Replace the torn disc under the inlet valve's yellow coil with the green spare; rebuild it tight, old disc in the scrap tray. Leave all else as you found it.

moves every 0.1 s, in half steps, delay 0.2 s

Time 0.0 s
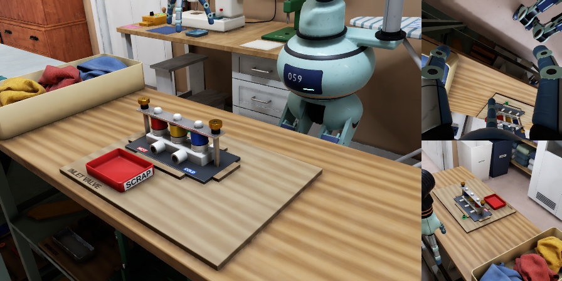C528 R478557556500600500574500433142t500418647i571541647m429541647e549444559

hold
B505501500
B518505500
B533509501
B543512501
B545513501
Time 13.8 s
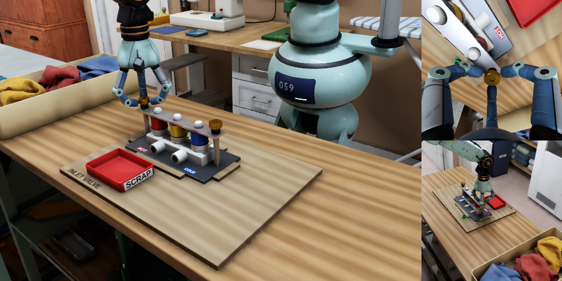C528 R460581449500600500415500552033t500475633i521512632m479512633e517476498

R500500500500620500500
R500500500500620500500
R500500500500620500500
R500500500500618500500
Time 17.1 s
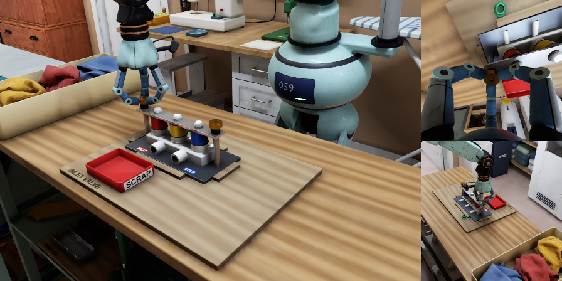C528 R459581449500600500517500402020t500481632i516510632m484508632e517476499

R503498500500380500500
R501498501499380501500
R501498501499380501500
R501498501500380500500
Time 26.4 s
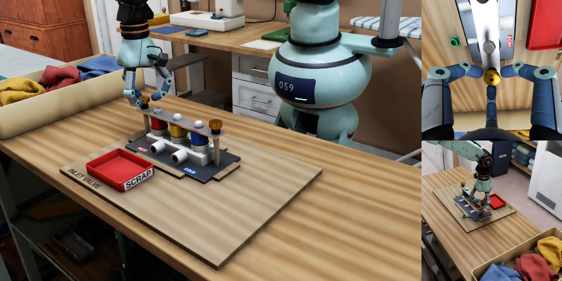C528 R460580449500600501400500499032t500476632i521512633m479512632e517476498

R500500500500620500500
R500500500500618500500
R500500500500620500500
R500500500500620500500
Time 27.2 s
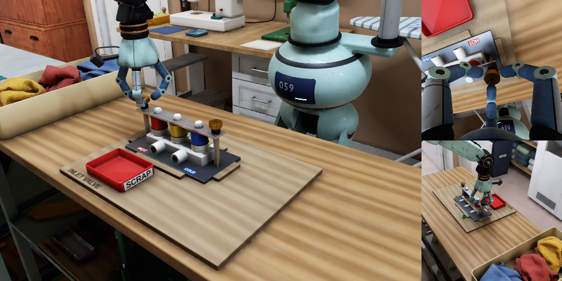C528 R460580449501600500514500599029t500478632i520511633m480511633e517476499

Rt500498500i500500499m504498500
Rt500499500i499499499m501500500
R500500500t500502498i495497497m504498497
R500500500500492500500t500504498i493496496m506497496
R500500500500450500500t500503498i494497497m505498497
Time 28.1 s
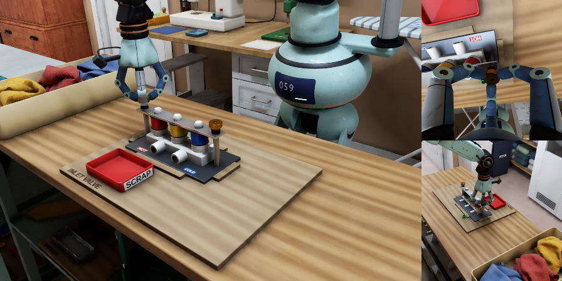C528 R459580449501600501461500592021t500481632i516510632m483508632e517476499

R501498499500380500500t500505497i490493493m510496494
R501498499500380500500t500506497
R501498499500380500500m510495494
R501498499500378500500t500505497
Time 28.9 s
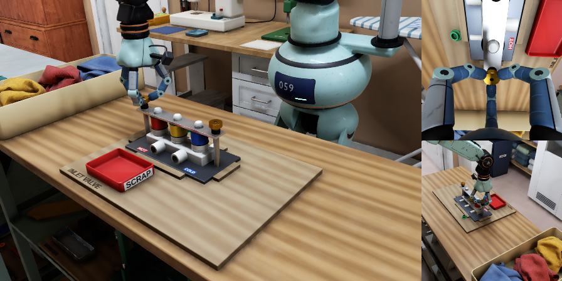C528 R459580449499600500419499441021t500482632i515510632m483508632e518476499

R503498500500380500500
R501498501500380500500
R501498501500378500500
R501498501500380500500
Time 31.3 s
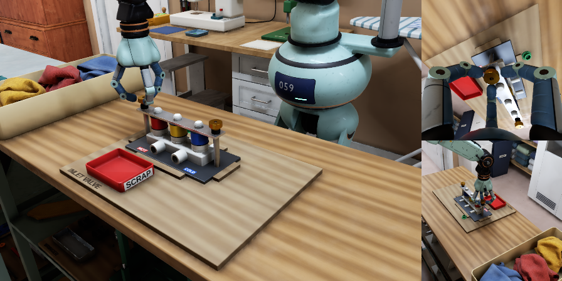C528 R459580449500600500596500473033t500475633i521512633m479512632e518476499

R500500500500612500500
R500500500500614500500
R500502500500612500500
R500502500500612500500
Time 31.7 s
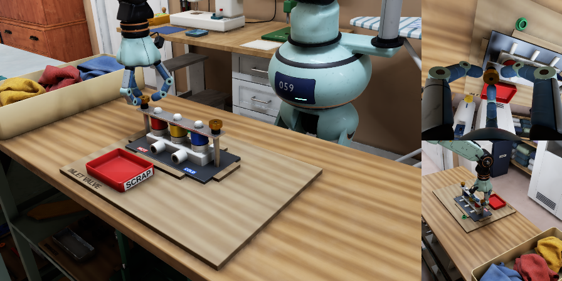C528 R460580449500600500552500415033t500475633i521512633m479512632e518476499

R500500500500612500500
R500498500500614500500
R500500500500616500500
R500500500500612500500
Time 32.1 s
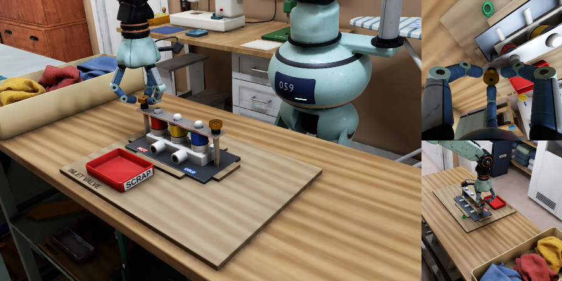C528 R460580449499600500460500408033t500475633i521512633m479512632e518476499

R500500500500614500500
R500500500500614500500
R500500500500614500500
R499500501500614500500
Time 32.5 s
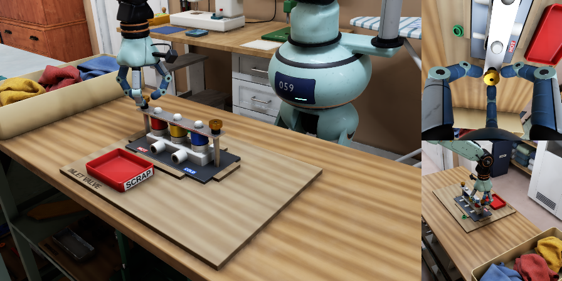C528 R460580449500600501405500469033t500475633i521512633m479512632e518476498

R499500501499614501500
R500500500499612501500
R500498500500614500500
R500500500500612500500
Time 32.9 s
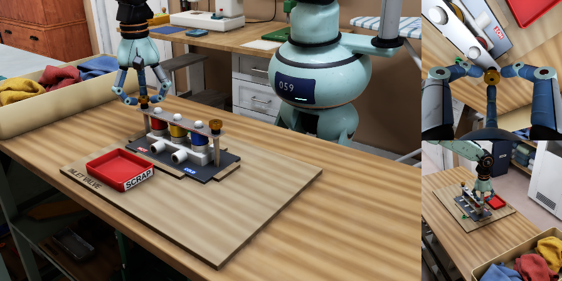C528 R459580449500600500414500551033t500475633i521512633m479512632e518476499

R500500500500614500500
R500500500500606500500t500506500i495497500m504498501
R500500500500566500500
Rm504498500
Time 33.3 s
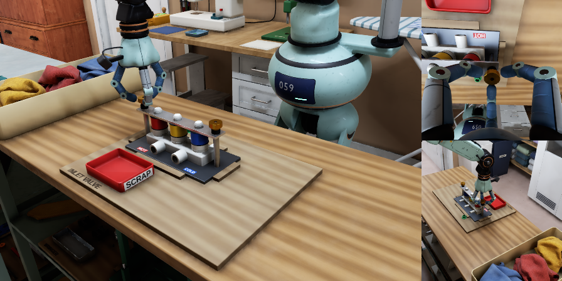C528 R459580449501600500479500598031t500476633i521512633m479512633e517476499

Rt500499499i495497499m505497499
R500500500500500500500i499499499m505497499
Rm502499500
Rt500503499i495497497m504498498
Rt500506498i491495495m507497495
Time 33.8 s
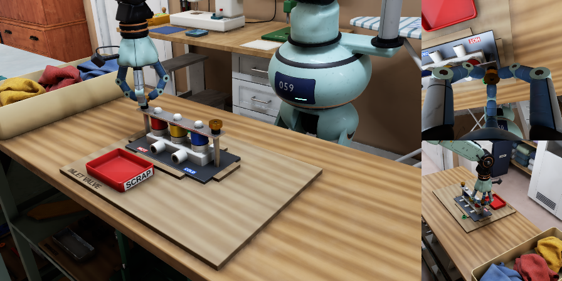C528 R459580449501600500490500599024t500478632i517510633m484509633e517476499

Rt500504498i493497496m505498496
Rt500504498i493496496m506497496
R500498497i492496495m507496496
Rt500504498m507496495
hold
Rt500505497i491495494m509495494
Rt500506497i490494493m510495494
R501498499500474500500i489494492m511494493
R501498499500430500500
R501498499500398500500
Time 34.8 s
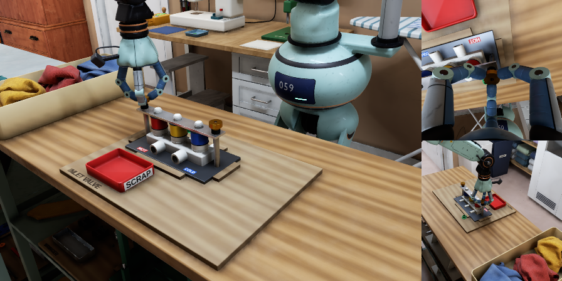C528 R459580449501600500487500599021t500481632i516510633m484509632e517476499

R500498500500386500500m511495493
R500498500500386500500
R501498499500386500500
R501498499500386500500
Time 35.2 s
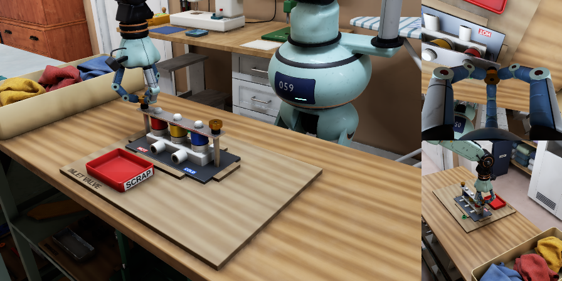C528 R459580449501600501431500572021t500481632i516510632m484508632e517476499

R501498499500386500500
R501498499500388500500
R501498499500388500500
R501498499500386500500
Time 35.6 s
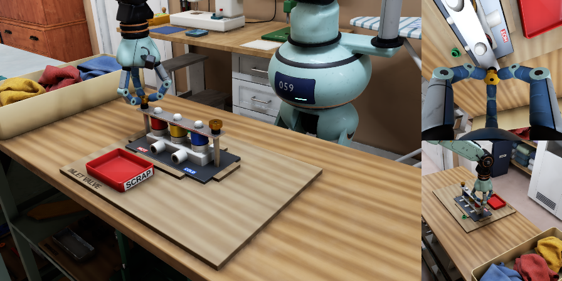C528 R459580449500600501401500485021t500481632i516510632m484509632e518476499

R501498499500386500500
R500498500500386500500
R500498500501386499500
R501498499500388500500
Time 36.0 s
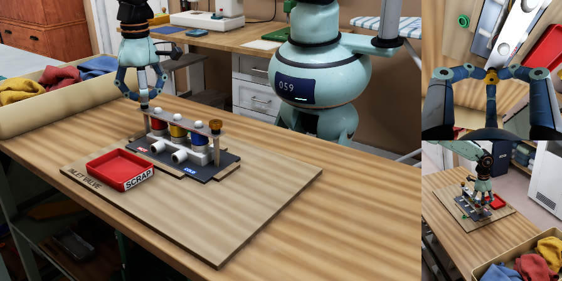C528 R459580449499600500446500416021t500481632i515509632m484508632e518476499

R501498499500388500500
R500498500500388500500
R500498500500386500500
R500498500500386500500
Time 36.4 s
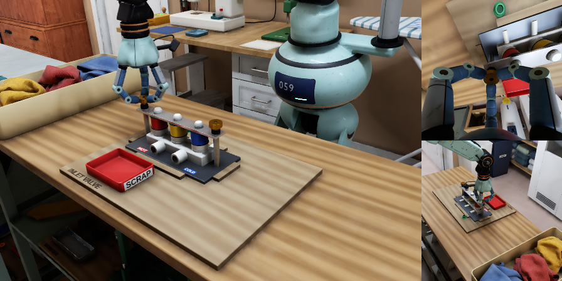C528 R459580449500600500527500404021t500481632i516509632m484508632e518476499

R501498499500386500500t500507496i489494493m511497493
R501496499500386500500
R500496500500386500500
R500498500500386500500
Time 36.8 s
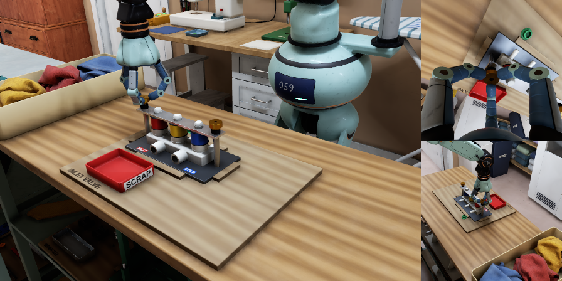C528 R459580449500600499590500457020t500481632i516509632m484509632e518476499

R500498500500388500500
R500498500500414500500
R500498500500456500500
hold
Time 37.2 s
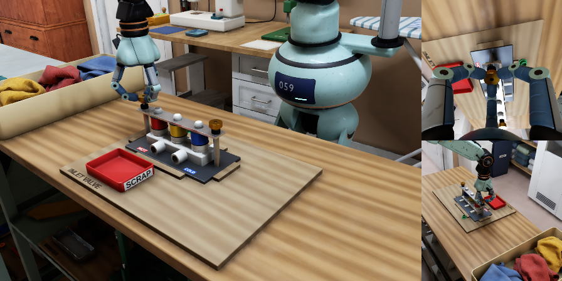C528 R459579449500600500593500537020t500481632i516509632m485509632e518476499

Rt500505497i490496494m509496495
Rt500504497i492497495m507497496
R500492500
R500478500
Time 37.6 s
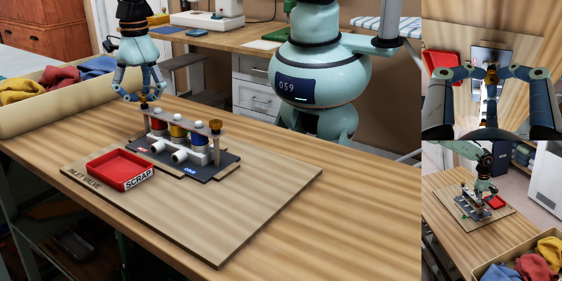C528 R459579449501600500588500547021t500481632i516509632m485509632e518476499

R503474505500510503500t500504498
R506484514500526503500
R511498526500548500500i490496494m509496495
R515512540500570500500i491497495m507497496
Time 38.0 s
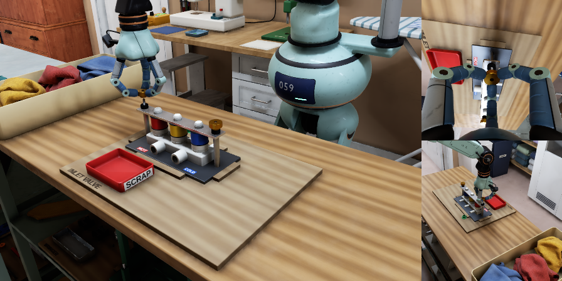C528 R460575450499600500591501542021t500481631i516509632m484509632e519472501

R520522550500584500500i490496494m509497495
R521528557501590499500t500506497i489495493m510496494
R523534558501594499500m511495494
R523542555500594500500
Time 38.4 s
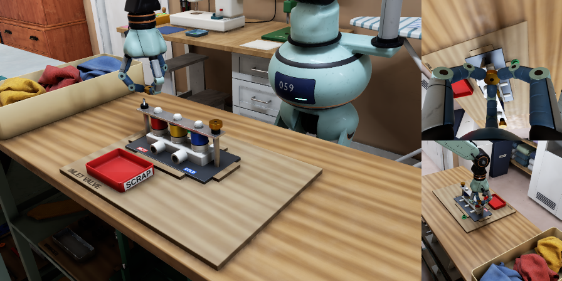C528 R463578459499600500599501489021t500481631i516510632m484509632e521468505

R520548550500592500500
R517556544500592500500i488494493
R513560533500590500500
R508562524500586500500
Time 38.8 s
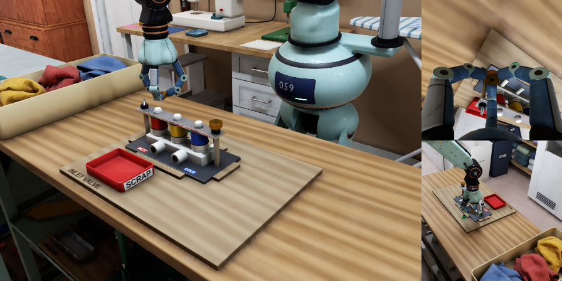C528 R467586469499600500575500433021t500481631i516510632m484509632e521466507

R506554514501568499500
R503544505501544499500
R501532501500522500500
R500522500t500505498i490495494m509496495
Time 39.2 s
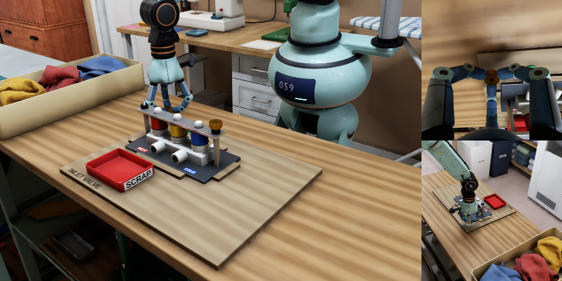C528 R470600475500600501519501402020t500481631i516510633m484509632e516472505

R500514500t500504498i492496495m508497496
hold
Ri491496495
Rt500505497i490496494m510496495
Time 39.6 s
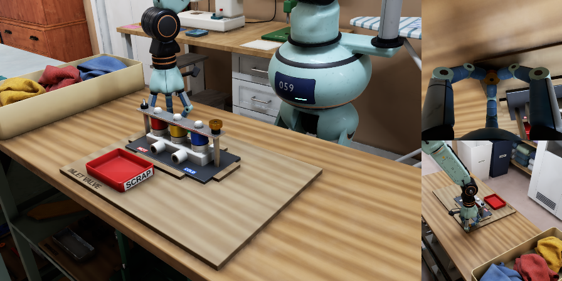C528 R470605475500600501513500401021t500481632i516509633m484509632e515474505

Rt500506497i489495493m510496494
Rt500503498i494497496m505498497
Rt500500501i499500500m501500500
R500500500499500501500t500498500i502501500m498501500
Rt500496500i504502500m497502500
Rt500494500i506503500m494503500
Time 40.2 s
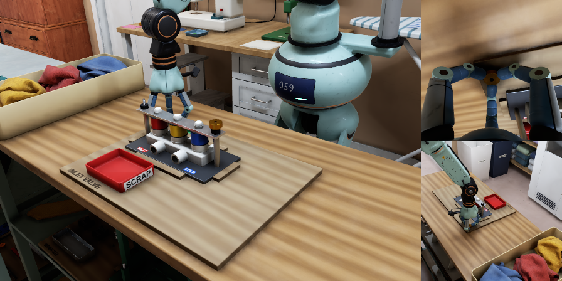C528 R470605475500600500513500401023t500480632i517510633m483509633e515474505

Rt500494500m495503500
Rt500497501
Rt500500501i501500500m499501500
R500490500
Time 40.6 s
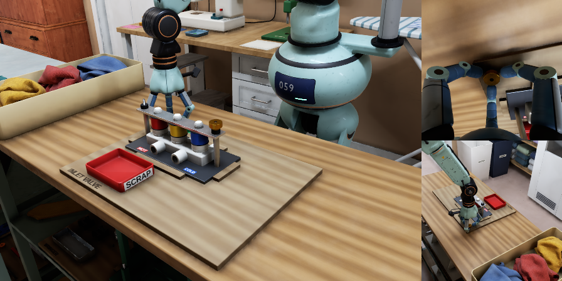C528 R470605475500600500513500401035t500474632i522513633m478512633e515474505

R500474500
R505454491500510500500t500499500
R513438474500526500500t500499500
R523434453500548500500
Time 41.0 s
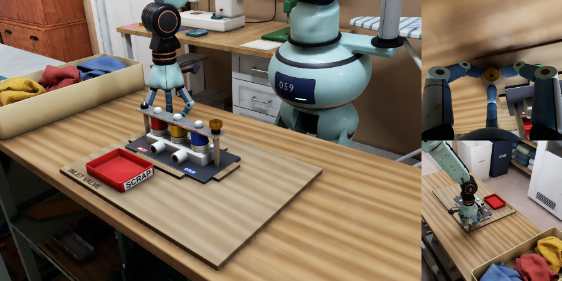C528 R470601475500600500512500401035t500475633i522513633m478513633e516472506

R532444435501570499500
R538456421501584499500
R541464419500588500500
R542468417500590500500
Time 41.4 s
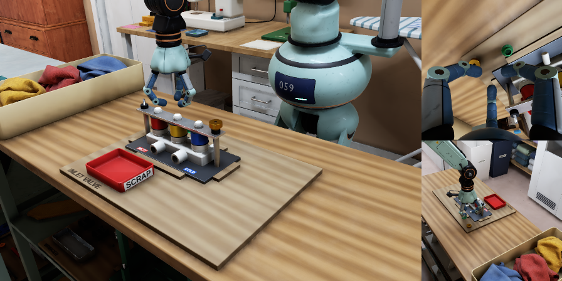C528 R477587461499600501463500407035t500474633i522513633m478513633e525465503

R542470414499592499500
R542470414499594499500
R542470414499594499500
R542470414500594500500
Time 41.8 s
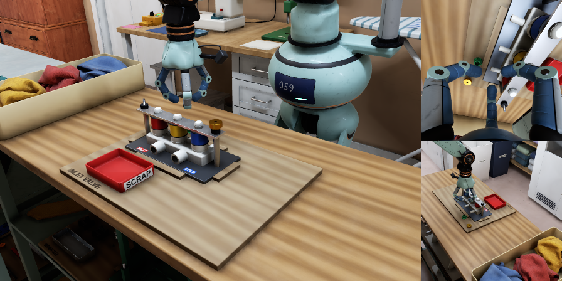C528 R486580443500600501413500451035t500474633i522513633m478513633e531466497

R542472417500592500500
R542474417499590501500
R540480423497584500500
R533488436499570499500
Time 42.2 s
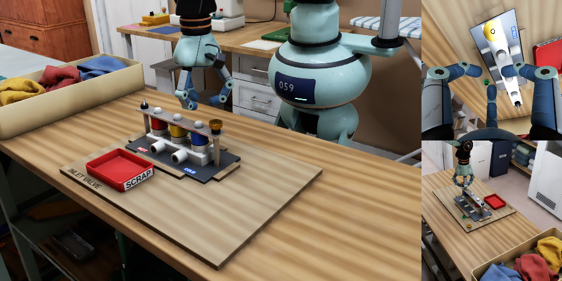C528 R494574427500600501400500510035t500474633i522512633m478513633e534469491

R522504458500546500500
R510508477500526500500
R504506490
hold
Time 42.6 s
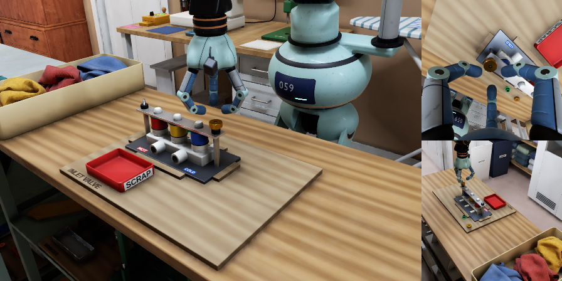C528 R501573415500600501415500553035t500474633i522512633m478513633e537474484

hold
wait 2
R501516501499500501500
R501534501
R501538501
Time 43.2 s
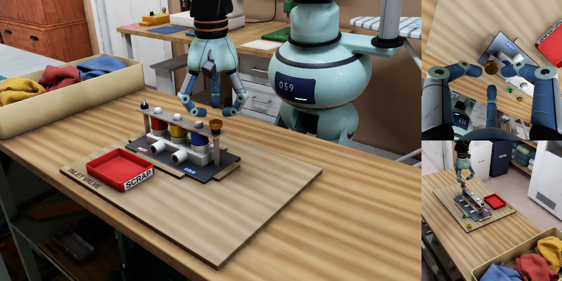C528 R501574414500600501416500554035t500474633i522512633m478513633e537475484

R500532500
R500516500
R500504500
hold
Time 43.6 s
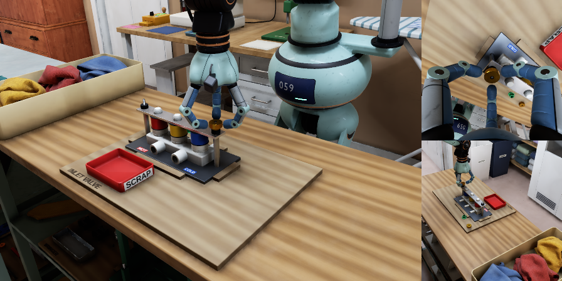C528 R501581414500600500416500554035t500474633i522512633m478513633e536477482

Rt500505500i495498500m504497500
hold
Rt500505500i495498500m504497500
Rt500504500i495497500m504498500
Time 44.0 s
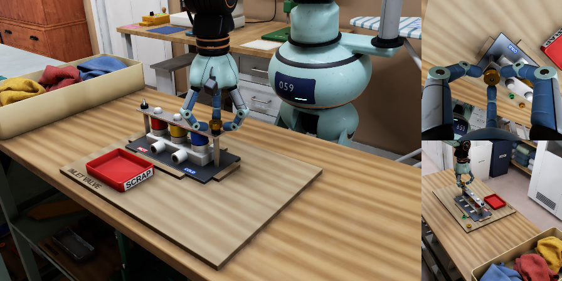C528 R501581414500600500416500554029t500477633i519511633m480511633e536477482

Rt500503500i495497500m505498500
Rt500503500i500499500m505498500
Rt500501498i496498497m503498498
Rt500505496i490494493m508495494
Rt500507494i487492490m511494491
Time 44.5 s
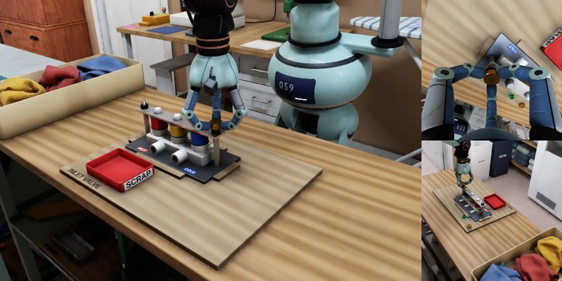C528 R501581415500600500416500554022t500480633i517510634m484509633e536477482

Ri488493492
Rt500507496m510495493
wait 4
R501496501
hold
Ri488493492m511495493
Rt500508495i487492491m512494492
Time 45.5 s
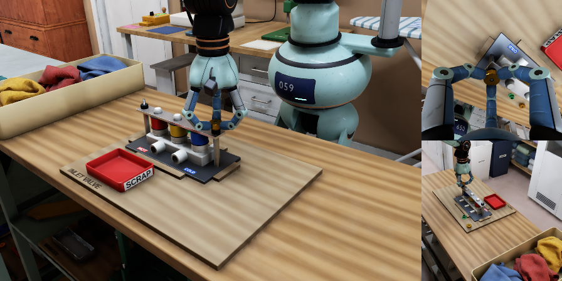C528 R501581415500600500416500554020t500481632i516509632m485508632e536477482

Rt500509494i485491489m514493490
R503496500499492499500t500510494i484491489
R503496500499454499500
R501496499500412500500m514493490
R503496500500392500500
R503496500500390500500
